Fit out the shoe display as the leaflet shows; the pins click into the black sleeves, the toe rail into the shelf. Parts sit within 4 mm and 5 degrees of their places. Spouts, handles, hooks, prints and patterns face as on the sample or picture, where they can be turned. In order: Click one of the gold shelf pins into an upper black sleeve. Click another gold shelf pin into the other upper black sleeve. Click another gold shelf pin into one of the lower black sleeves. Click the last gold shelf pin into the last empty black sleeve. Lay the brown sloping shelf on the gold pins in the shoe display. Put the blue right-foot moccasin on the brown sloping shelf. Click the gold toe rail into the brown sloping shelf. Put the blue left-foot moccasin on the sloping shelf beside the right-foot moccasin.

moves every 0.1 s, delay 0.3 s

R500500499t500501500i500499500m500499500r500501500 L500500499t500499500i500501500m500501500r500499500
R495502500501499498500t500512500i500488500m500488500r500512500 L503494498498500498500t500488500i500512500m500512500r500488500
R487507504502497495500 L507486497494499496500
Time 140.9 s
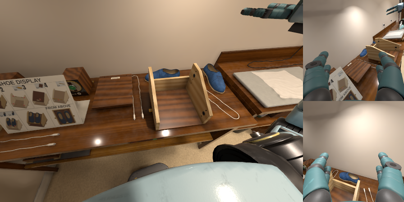C553 R581515352454507589589500546112t519434631i519566631m481566631r481434631e612583280 L389541289557507582577531443112t519566631i519434631m481434631r481566631e393599219

R476514511505494490500t500511500i500489500m500489500r500511500 L510471496488498491500t500489500i500511500m500511500r500489500
R466521518507491485500t500510499i500490499m500490499r500510499 L510457496481496486500t500489500i500511500m500511500r500489500
R459527522510488479500t500511500i500490500m500490500r500510500 L509448496475494481500t500489500i500511500m500511500r500489500
R456530521513486474500t500511500i500489500m500489500r500511500 L508444495470492478500t500489500i500511500m500511500r500489500
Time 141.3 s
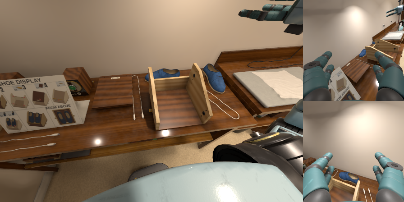C553 R577517354452508587587494549092t519446631i519555632m481555632r481445632e612584280 L390537289557510582578523442093t519554631i519445631m481445631r481555631e390596218

R457530517516484471500t500512500i500489500m500489500r500511500 L507446495468490475500t500489500i500511500m500511500r500489500
R460529512518483470500t500512500i500489500m500489500r500511500 L506449494467487474500t500489500i500511500m500511500r500489500
R463527508519482469500t500512500i500489500m500489500r500511500 L506454495467485473500t500489500i500511500m500511500r500489500
R466526505520482469500t500512500i500489500m500489500r500511500 L506457495467484473500t500488500i500511500m500511500r500489500
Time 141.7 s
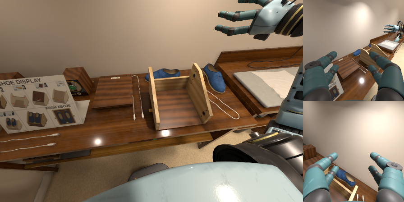C553 R562527362442511580573463558067t519459631i519543631m481543631r481457631e611585280 L393519288554524580584484448068t519541631i519457631m481457631r481543631e379574213

R469524503521482469500t500505500i500488500m500488500r500512500 L505461496468482473500t500493500i500512500m500512500r500488500
R471522502522482469500t500505500i500495500m500495500r500505500 L505463496469481474500t500494500i500505500m500505500r500495500
R472520501522482469500t500503500i500494500m500494500r500506500 L505466496470479475500i500506500m500506500r500494500
R473519500523482469500t500506499i500493498m500493498r500507498e506482507 L506467496471478475500t500494498i500507498m500507498r500493498
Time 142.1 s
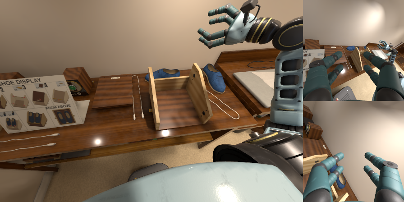C553 R549536364431517570540428557041t519473631i519530632m481530632r481470632e611584281 L395504287550540577579442479042t519528632i519470632m481470632r481530632e376548207

R474518499523482470500t500512496i500481494m500481494r500519494 L507471496473478477500t500488496i500517495m500517495r500483495
R474518498523482470500t500500499i500499500m500499500r500501500 L509475496477479479500t500499500i500502500m500501500r500498500
R474517497523482470500t500496501i500503501m500503501r500497501 L510486496480480482500t500504501i500497501m500497501r500503501
R474517496523481470500t500494502 L511498497481481483500t500506502
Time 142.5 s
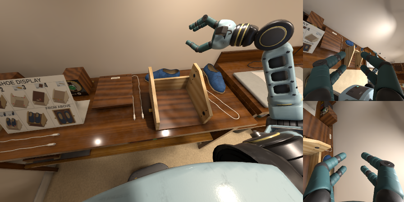C553 R539543365425526561498408538025t519479630i519521630m481521630r481479630e613579283 L396493285545553572558421522026t519521630i519479630m481479630r481521630e381528204

R474516495523481470500 L511511498481480483500e503496498
R473516495522481470500 L511519498479477481500e500502497
R473516495521480471500 L510525499478473480500
R472516495521479471500 L509528499477471479500
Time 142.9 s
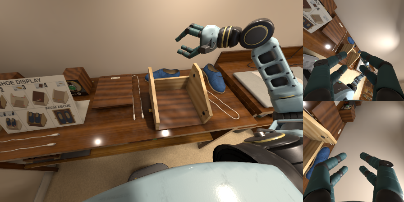C553 R530550364424538553459409507031t519476631i519523631m481523631r481477631e614570287 L400491285540561568532421552031t519524631i519477631m481476631r481523631e385520203

R470517494520478471500 L509529500478470479500
R468517492519478471500 L509531500479469479500
R465518491518477471500 L509533501480469480500
R463518490517477471500 L509535500481468480500
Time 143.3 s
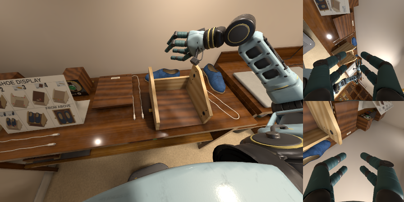C553 R520556362428552546433431473031t519476631i519524631m481524631r481476631e610567295 L403501285534569563491435576032t519524631i519476631m481476631r481524631e384522202

R458519489515477471500 L510537501483468481500
R454520487514477472500 L511540501484467481500
R449521486512478474500 L512545502485467482500e490524502
R447521487510479477500 L513551502486468482500
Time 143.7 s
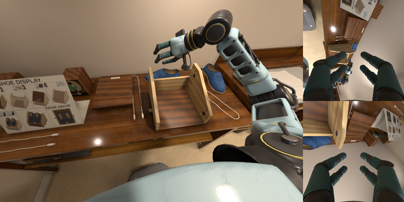C553 R507564359437567539426465442031t519476631i519524631m481524631r481476631e598569308 L406513285528576559449460576032t519524631i519476631m481476631r481524631e383526199

R452519490507483482500 L514555502488470484500
R461516493504487487500 L516557502490473486500
R475511496503492492500 L518550502492479489500
L518539502495484492500
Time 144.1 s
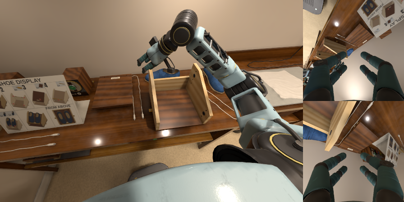C553 R488572355450580533439496421031t519476631i519524631m481524631r481476631e580568318 L410533287522580555415488551032t519524631i519476631m481476631r481524631e379537202

R498502499 L515525500497490495500
hold
hold
hold
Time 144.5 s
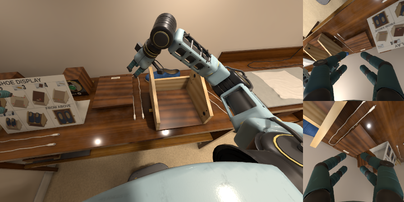C553 R483574354453582533444501417031t519476631i519524631m481524631r481476631e574567320 L415546287520581555406499535032t519524631i519476631m481476631r481524631e375556213

L500500499499500500500
hold
hold
hold
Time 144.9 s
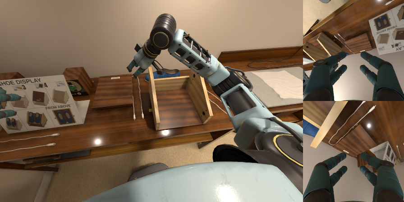C553 R483574354453582533443500418031t519476631i519524631m481524631r481476631e574568321 L416547287519582554406500534032t519524631i519476631m481476631r481524631e375557214

hold
hold
R502499498 L502499498
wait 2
R502499499
hold
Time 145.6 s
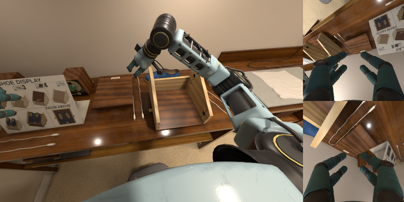C553 R483574354453582533443500418031t519476631i519524631m481524631r481476631e574568320 L416547287519582554406500534032t519524631i519476631m481476631r481524631e375556213

L501500499
B500501501
B503506504
B507516511
B511528518
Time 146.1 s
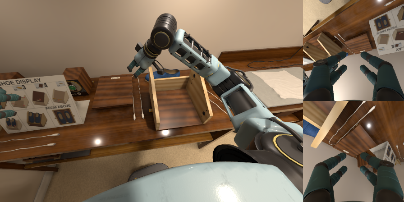C553 R484574354453582533443500418031t519476631i519524631m481524631r481476631e574567320 L416547287519582554406500534032t519524631i519476631m481476631r481524631e375556213

B514538525
B518547531
B520553536
B522558539
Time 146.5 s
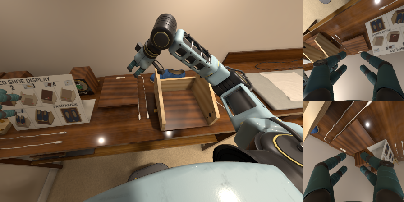C553 R483574354452582533443500418031t519476631i519524631m481524631r481476631e572567320 L415546287519582554406500533032t519524631i519476631m481476631r481524631e373556213

B522561540
B522561540
B522559539
B521555537
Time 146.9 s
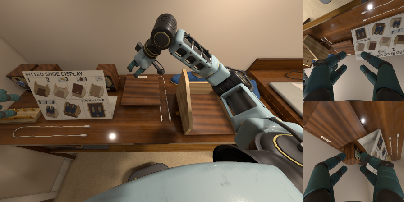C553 R484574354453582533443500418031t519476631i519524631m481524631r481476631e574567320 L416547287519582554406500534032t519524631i519476631m481476631r481524631e375556213

B518549533
B515541528
B512531521
B508521514
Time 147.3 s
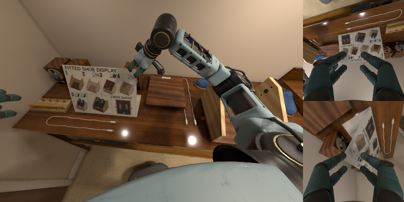C553 R484574354453582533443500418031t519476631i519524631m481524631r481476631e579567319 L417547287520582554406500534032t519524631i519476631m481476631r481524631e379556214

B504510507
B504506505
B509510509
B517520517
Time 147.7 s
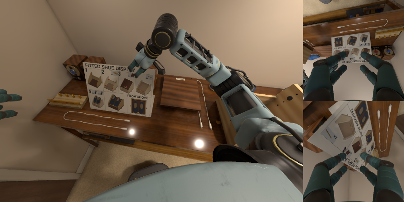C553 R485574354453582533443500418031t519476631i519524631m481524631r481476631e576568320 L417547287519582554406500534032t519524631i519476631m481476631r481524631e376555213

B525530525
B531539532
B535546538
B538550541
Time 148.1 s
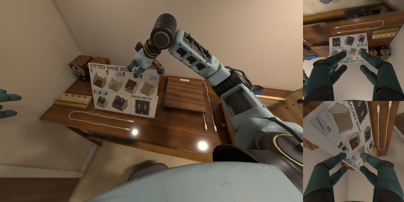C553 R483574355452581533443500418031t519476631i519524631m481524631r481476631e571568321 L415546287519582554406499534032t519524631i519476631m481476631r481524631e372556214

B540552543
B540553544
B539552543
B537548540
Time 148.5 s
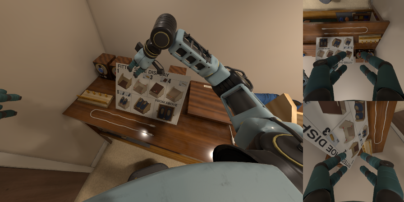C553 R484574354453582533443500418031t519476631i519524631m481524631r481476631e574567320 L416547287519582554406500534032t519524631i519476631m481476631r481524631e375556213

B533543536
B528536530
B522527523
B515518515
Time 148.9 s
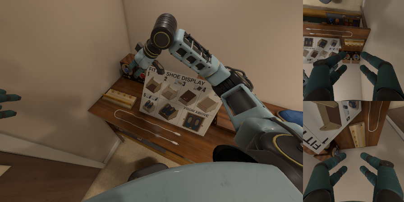C554 R484574354453582533443500418031t519476631i519524631m481524631r481476631e575567320 L416547287520582554406500534032t519524631i519476631m481476631r481524631e376556213

B507509507
hold
hold
hold
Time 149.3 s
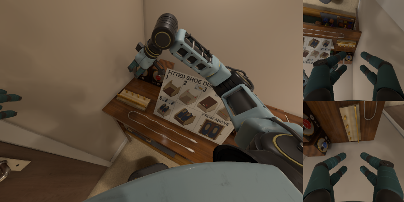C553 R485574354453582533443500418031t519476631i519524631m481524631r481476631e576567320 L417547287520582554406500534032t519524631i519476631m481476631r481524631e376555213

hold
hold
hold
hold
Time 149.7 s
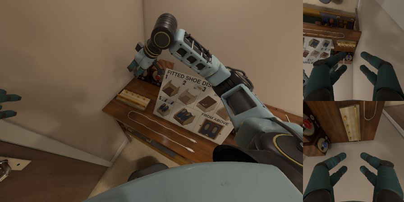C553 R484574354453582533443500418031t519476631i519524631m481524631r481476631e573567321 L416547287519582554406500534032t519524631i519476631m481476631r481524631e374556214

hold
hold
hold
hold
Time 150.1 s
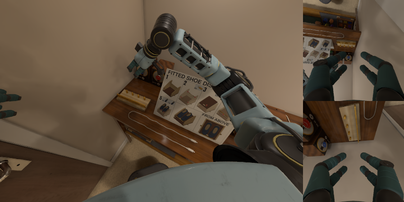C553 R484574354453582533443500418031t519476631i519524631m481524631r481476631e574567320 L416547287519582554406500534032t519524631i519476631m481476631r481524631e375556214

R498508503
R494518507
R489532515
R484543521
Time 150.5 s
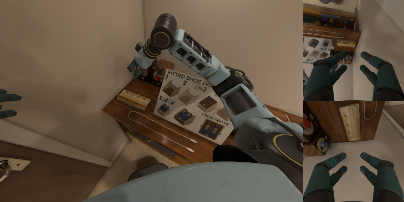C553 R483576355453582533443500418031t519476631i519524631m481524631r481476631e574568320 L416547287519582554406500534032t519524631i519476631m481476631r481524631e375556214

R480553527
R477560531500501500500
R476564532
R476565531
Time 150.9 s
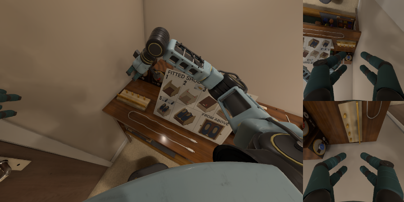C553 R478588361453582532444500417031t519476631i519524631m481524631r481476631e571573320 L416547287519582554406500534032t519524631i519476631m481476631r481524631e375556214

R479563526
R483559521
R488548513501501501500
R493536508
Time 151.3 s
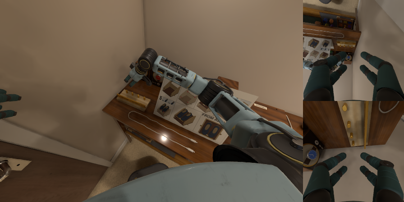C553 R470610372453583532443499418031t519476631i519524631m481524631r481476631e562579319 L416547287519582554406500534032t519524631i519476631m481476631r481524631e375556213

R497521503
hold
hold
hold
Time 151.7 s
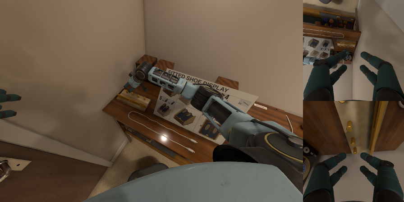C553 R466625376453582532443499418031t519476631i519524631m481524631r481476631e556584317 L416547287519582554406500534032t519524631i519476631m481476631r481524631e375556213

hold
R499506500
R498512501
R497520502
R496524503501500500500
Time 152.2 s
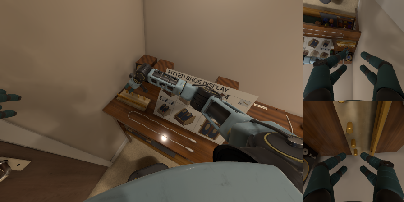C553 R465626376453582533442500418031t519476631i519524631m481524631r481476631e556584317 L416547287519582554406500534032t519524631i519476631m481476631r481524631e375556214

R497523503
R497518502
R500511501
hold
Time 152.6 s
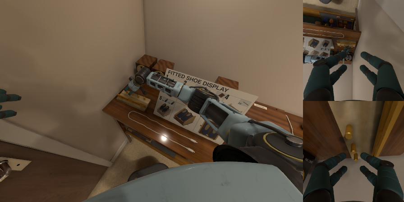C553 R464633377453582533442500418031t519476631i519524631m481524631r481476631e553586315 L416547287519582554406500534032t519524631i519476631m481476631r481524631e375556213

R501501499
hold
hold
Rt500512500i500489500m500489500r500511500
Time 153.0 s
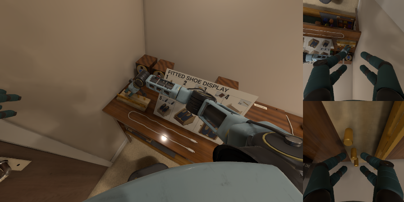C553 R463636378453582533442500418031t519476631i519524631m481524631r481476631e552587315 L416547287519582554406500534032t519524631i519476631m481476631r481524631e375556213

hold
Rt500508500i500491500m500491500r500509500
Rt500509497i500485495m500485495r500515495
Rt500519490i500471484m500471484r500529484
Rt500525485i500464475m500465476r500535476
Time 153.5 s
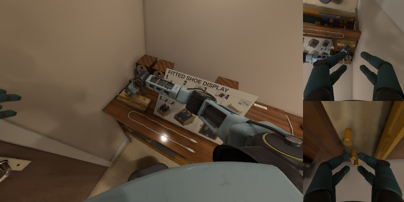C553 R463636378453582533442500418012t519486631i519515631m481515631r481485631e552587315 L416547287519582554406500534032t519524631i519476631m481476631r481524631e375556213

Rt500523487i500467478m500474482r500526482
Rt500517492i500473485m500481489r500519489
Rt500511496i500481491m500489495r500511495
Rt500509497i500484493m500492496r500508496
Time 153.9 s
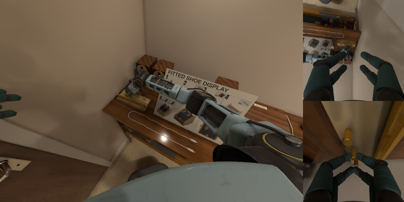C553 R463636378453582533442500418007t519489629i519512630m481505627r481495627e552587315 L416547287519582554406500534032t519524631i519476631m481476631r481524631e375556213

Rt500509497m500492496r500508496
Ri500485493m500492496r500508496
R501494499t500514494i500479489m500486492r500514492 L502504502
R501486499t500515493i500476488m500484491r500516491 L504512509501499499500
